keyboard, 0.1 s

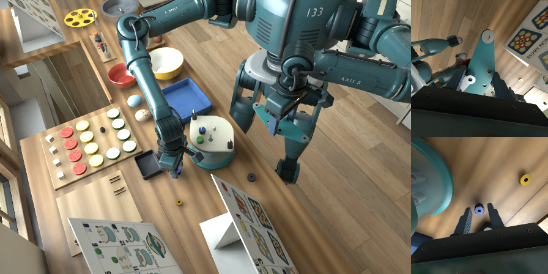R -114 841 499, -1 100 0, -28 0 -96, 36. L 181 628 508, 1 100 0, -73 1 -68, 59. Base. Camera 869, -2 80 60, 100 3 0

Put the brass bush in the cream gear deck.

R> r11 s6 L> x5
